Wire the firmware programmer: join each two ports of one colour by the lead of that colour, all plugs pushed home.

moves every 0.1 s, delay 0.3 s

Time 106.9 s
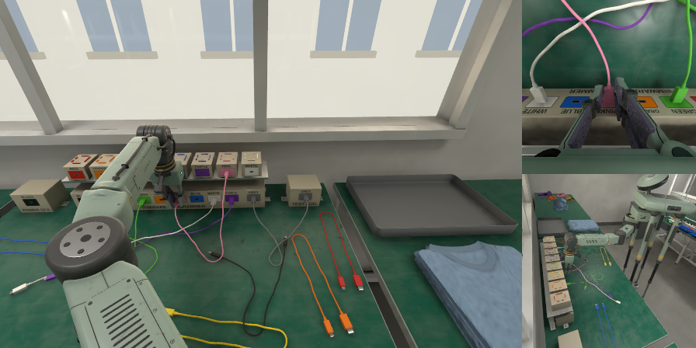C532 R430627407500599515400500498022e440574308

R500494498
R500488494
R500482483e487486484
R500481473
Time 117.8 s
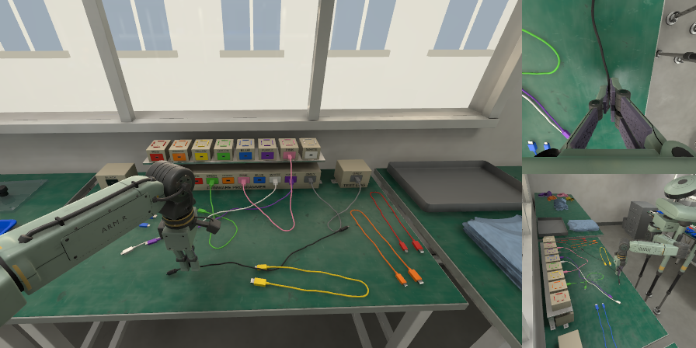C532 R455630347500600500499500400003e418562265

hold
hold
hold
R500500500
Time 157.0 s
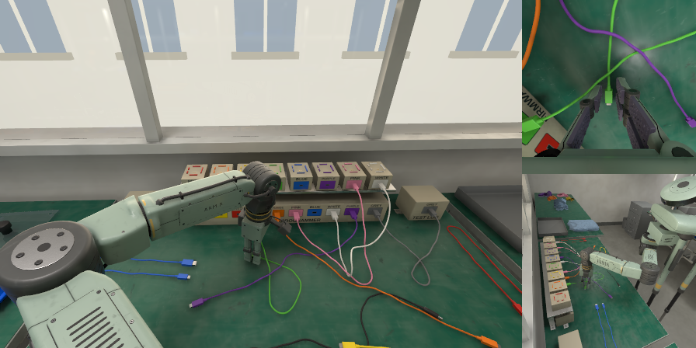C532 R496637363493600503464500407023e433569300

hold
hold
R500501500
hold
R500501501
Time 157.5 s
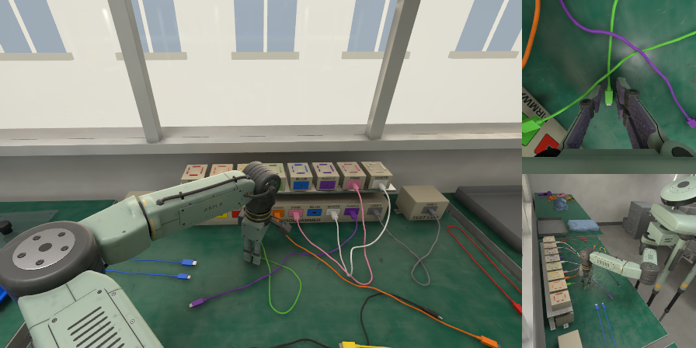C532 R496637363494600502464500407024e434569300

hold
hold
hold
hold
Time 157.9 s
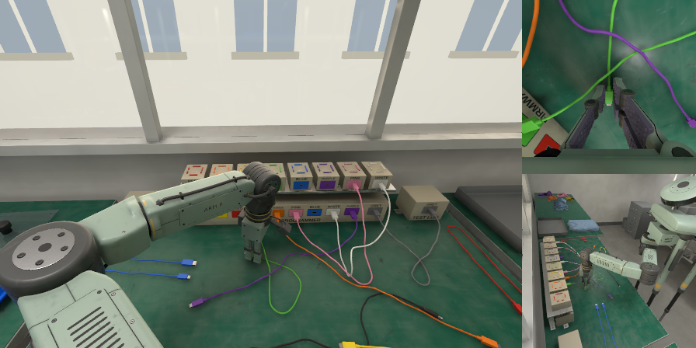C532 R496637363493600502464500407013e433569300

hold
hold
R500492500
R500482500500501500500
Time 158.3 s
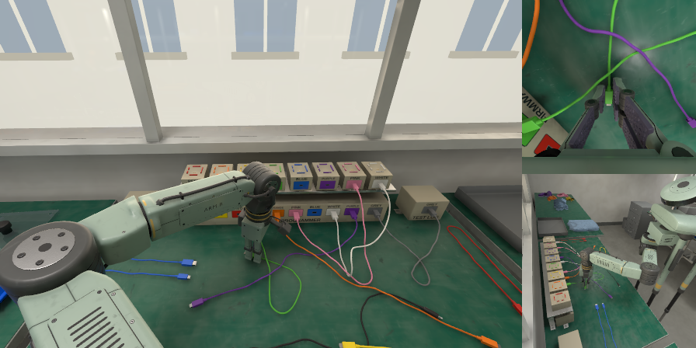C532 R496637363494600502464500407012e433569300

R501469501500510500500
R504459502500521500500e503482498
R508457504500530500500e506484502
R511459506500538500500e508488505
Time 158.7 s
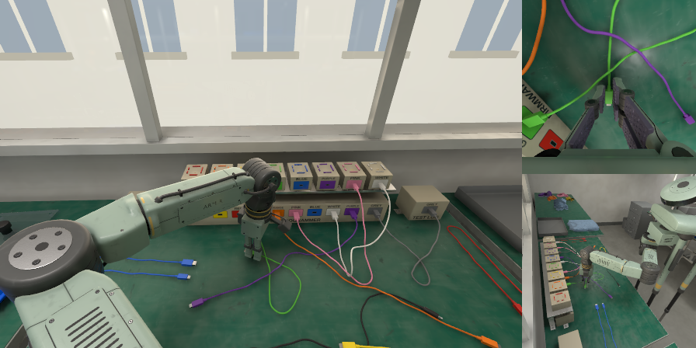C532 R496634363494600503464500407012e433567300

R514464509499541500500e510492509
R517466511500542501500e513493513
R520468515500540500500e517495517
R521472520500536500500e520495519
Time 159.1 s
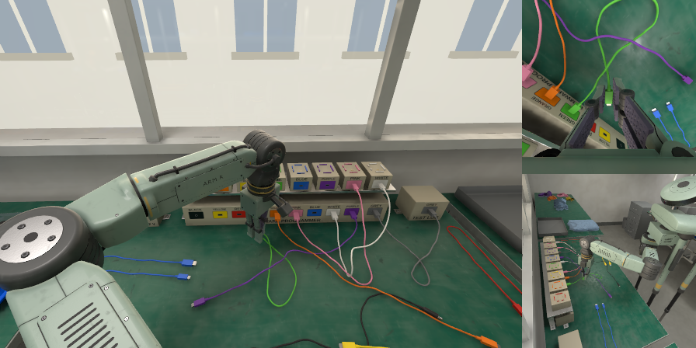C532 R499614365496600506423500436012e437560301

R518481527500526500500e523497521
R514490532500516500500e524498521
R507501530501508500500
R502507525
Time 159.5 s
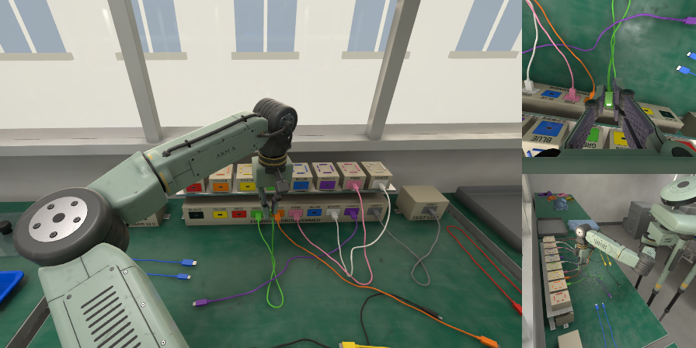C532 R508601373499600507401500487012e445558309

R499507517
R499505511
R500503505
hold
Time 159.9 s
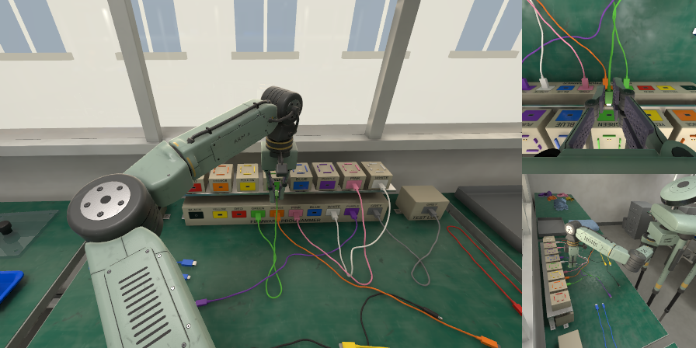C532 R511601385500600507400500498012e452560315

R500500500
hold
hold
R499500504
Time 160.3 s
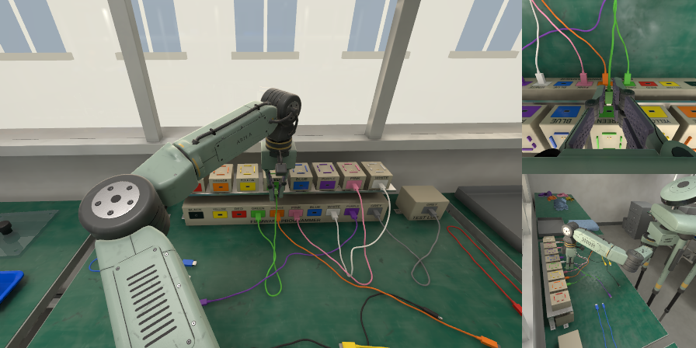C532 R511602387500600507400500497012e452560316

R499499507499499500500
R500500507
R500500506
R500500506
R500500505
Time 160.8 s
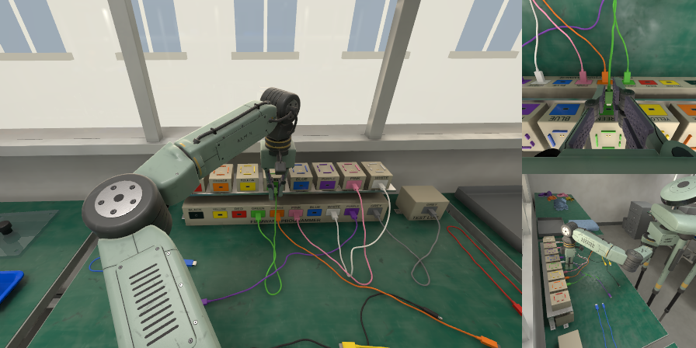C532 R510602388500600507400500497012e453561317

R500500505
R500500506
R500500506
hold
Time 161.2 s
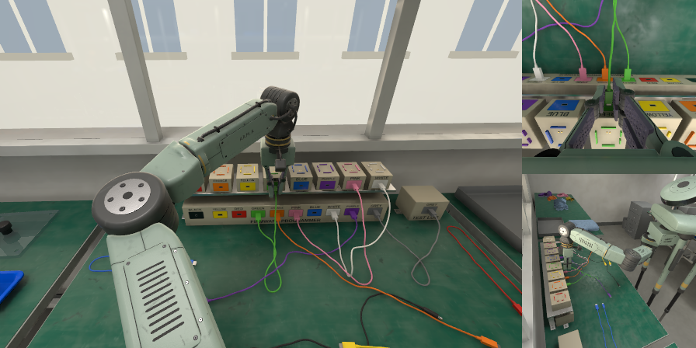C532 R510602391500600506400500497012e456561318

hold
hold
hold
R500500505
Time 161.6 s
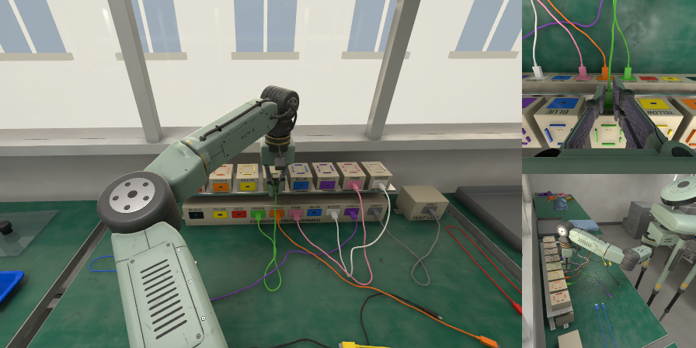C532 R510602392500600505400500497012e456561319

R500500508
R500500507502500500500
hold
hold
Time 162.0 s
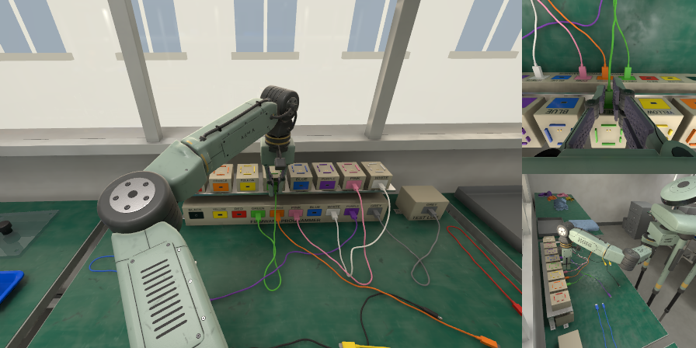C532 R510602392500600505400500497012e457561319

R500500503
R500500499
R500500499
R500500499
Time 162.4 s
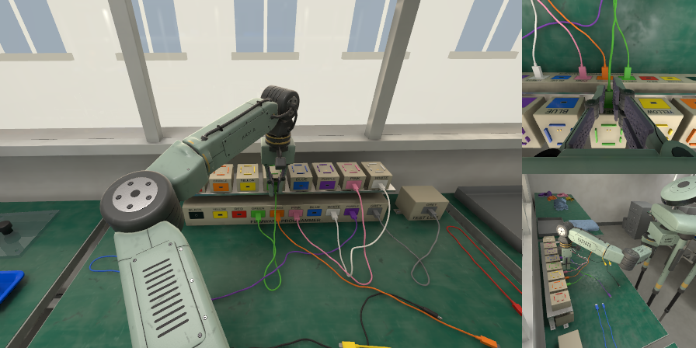C532 R510602392500600505400500496012e457561319

hold
hold
R500500499499500500510
hold
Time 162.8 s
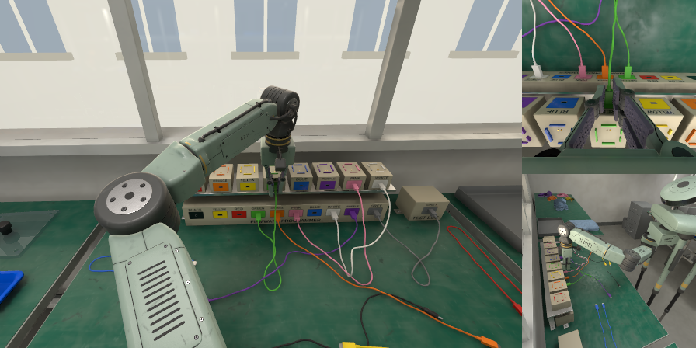C532 R510602391500600507400500497012e455561318

hold
hold
hold
hold
hold
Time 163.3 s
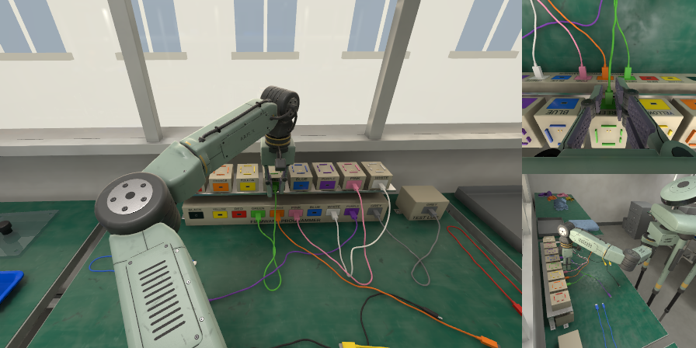C532 R510602391500600506400500497022e456561318

hold
R499492497e499492497
R496485492501501500518
R483482484501505500500
R467485478500510500500
R458493476500519500500
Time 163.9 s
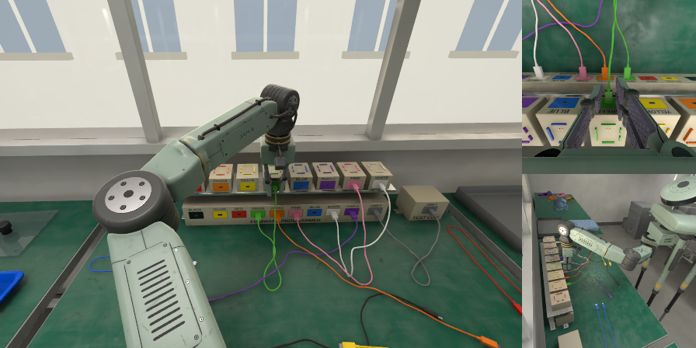C532 R510600390500600507400500497022e455560318

R456504477501527500500e463509468
R458513480501532499500
R461517482501534499500
R467521484501535499500
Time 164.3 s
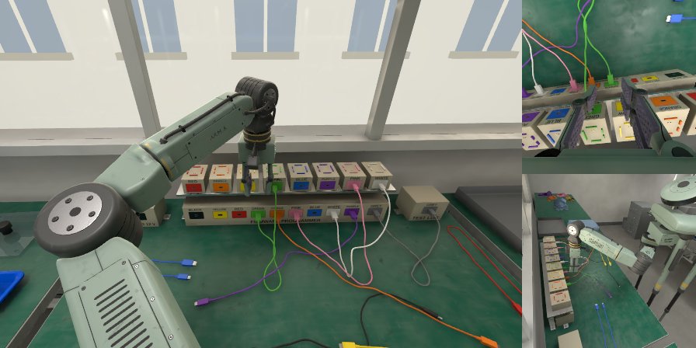C532 R494596380502600509403500524040e440560305

R469523485501535500500e479524477
R470524486501535500500e482522478
R470524486500535499500e485523480
R469524485500535499500e486521478
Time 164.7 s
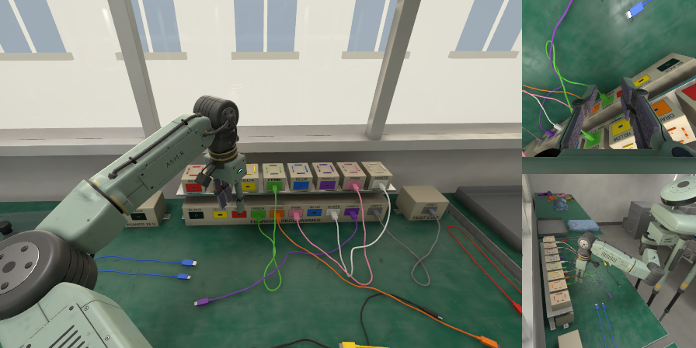C532 R480603374507599509423500564040e431568297

R467522485500534499500e487511476
R465520484500532498500e488503475
R463520483500529498500e489506475
R466518484500523499500
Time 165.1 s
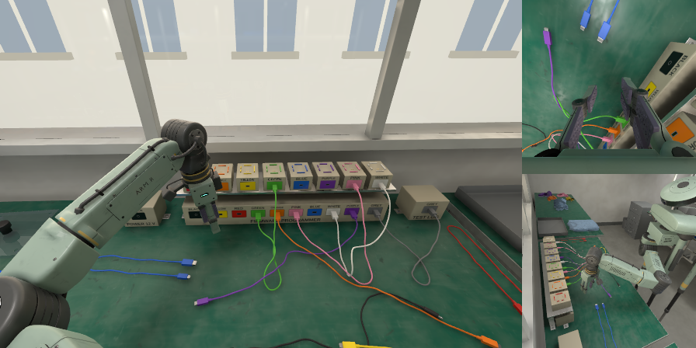C532 R466613367512599505466500594040e424578287

R471514486500516500500
R480509490500508500500
R487506493500503500500
R494503497
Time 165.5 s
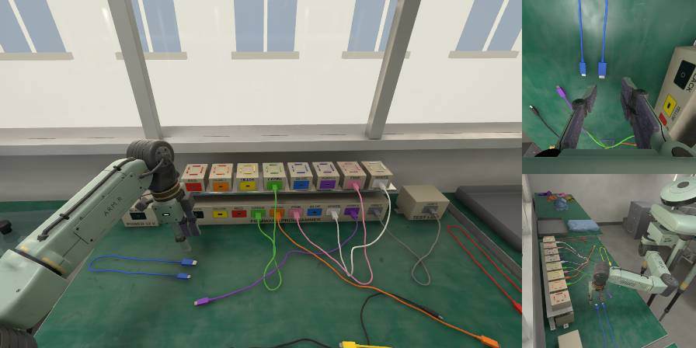C532 R451621360516599499504500600040e419581277

hold
hold
hold
hold
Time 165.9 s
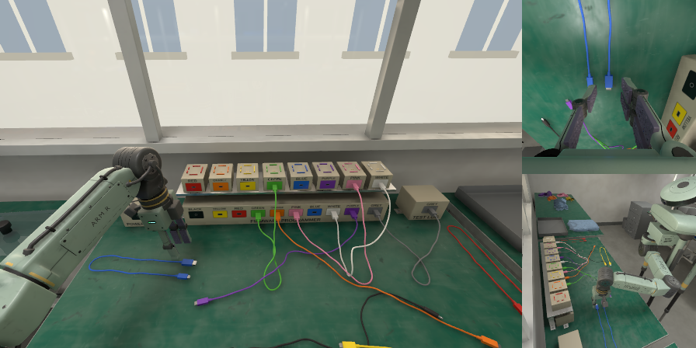C532 R446624358516599499509500600040e417584273

R500508500500500500487
R501516500
R501522500500501500500
R501524500e500510498
R501521500e500508498
R500514499e500506499
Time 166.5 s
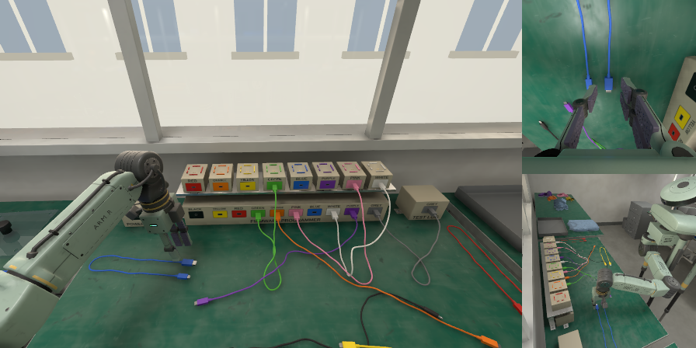C532 R446627358516599499509500600036e417586273

R500508499e500505499
R500503500e500501500
R500501500
hold
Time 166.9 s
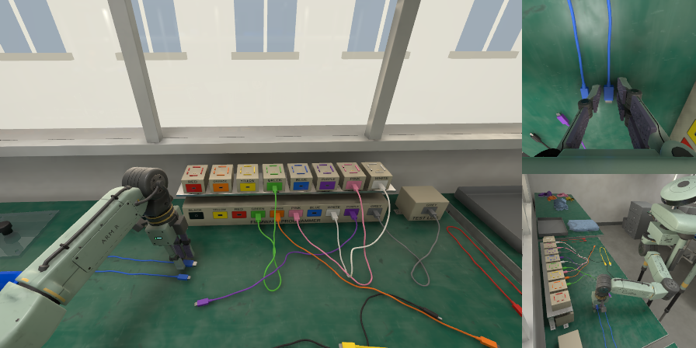C532 R447636358515599498510500599027e417590272

hold
R500501500500500500473
hold
hold
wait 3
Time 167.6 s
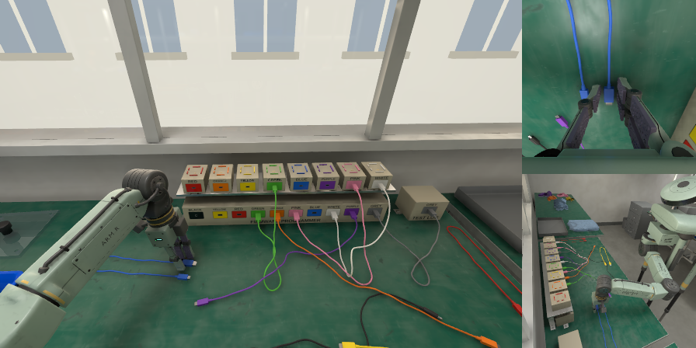C532 R447637358515599499510500599027e417591271

hold
hold
hold
hold
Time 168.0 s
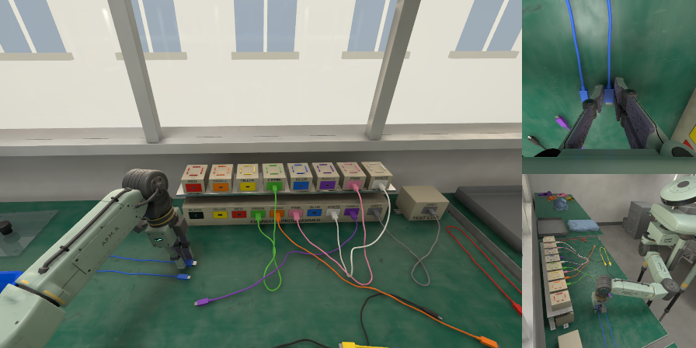C532 R447637358515599499510500599017e417591271

hold
hold
R500492500
R501482500500499500500
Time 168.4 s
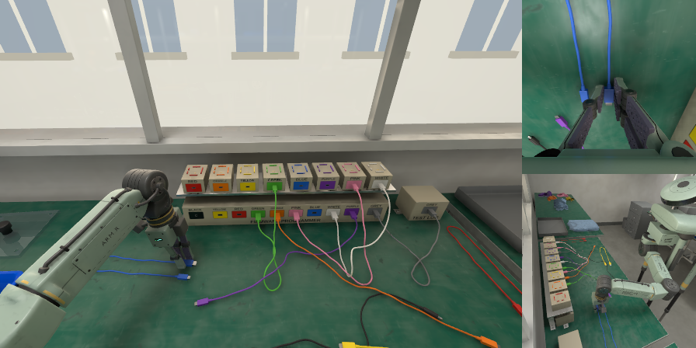C532 R447637358515599499510500599016e417591271

R504467501500496500500
R510456501500492500500e501476506
R521452503500487500500e503472509
R531454504500483500500e505464510
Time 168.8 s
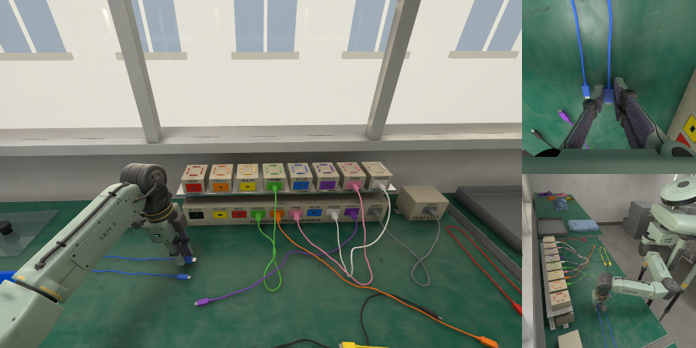C532 R447632358515599499508500600016e417589272

R538459505499480500500e507457508
R542463505500478499500e509462510
R546469505500476499500e511471514
R546475506500475499500e513476517
